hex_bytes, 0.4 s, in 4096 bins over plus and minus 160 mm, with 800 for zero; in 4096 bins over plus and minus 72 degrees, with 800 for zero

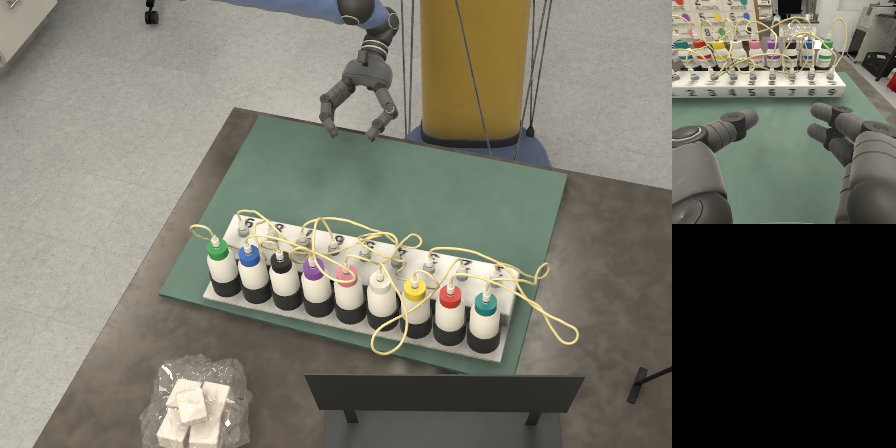R -81 1406 1431, -29 37 -88, -94 6 33, 65, tips 0 -44 171, 15 43 173, -15 43 173. Base. Camera 1548, -6 77 64, 100 8 0

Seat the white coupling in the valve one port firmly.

80C7EF808800800800929800800800800800800800800800800800800
